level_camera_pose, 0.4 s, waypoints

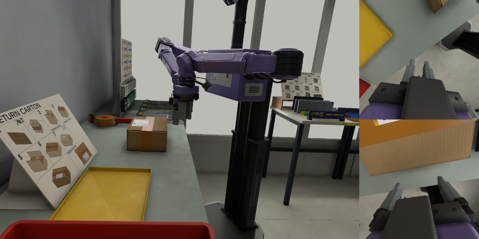R -6 310 1175, -10 100 -1, -6 0 100, 94. L 33 224 907, 0 100 0, 72 0 69, 24. Base. Camera 438, 1 25 97, 100 -5 0
R499578544490600499494500600094 L508556477500600500572500569024 B500500500

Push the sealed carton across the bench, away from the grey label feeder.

R494593544488599499494500600094
